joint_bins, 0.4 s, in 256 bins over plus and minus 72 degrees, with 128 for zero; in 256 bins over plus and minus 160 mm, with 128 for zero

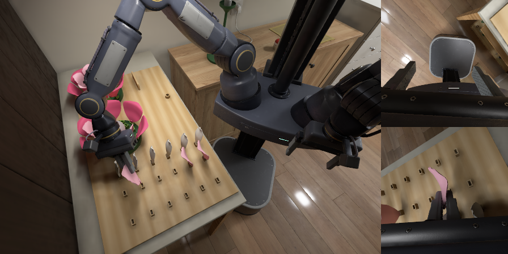R joints 39 36 7 86 16 50 -73, 511 -381 130, 29 46 -84, 51 -82 -27, 6. L joints -32 14 -2 127 -22 51 45, 302 100 203, 0 0 -100, 0 -100 0, 100. Torso joints 571. Base. Camera 666 -121 684, -55 -22 -80, -39 92 2

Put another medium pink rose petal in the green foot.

129 104 120 134 128 134 148 14 128 128 128 128 128 128 128 232 128 128 128 128
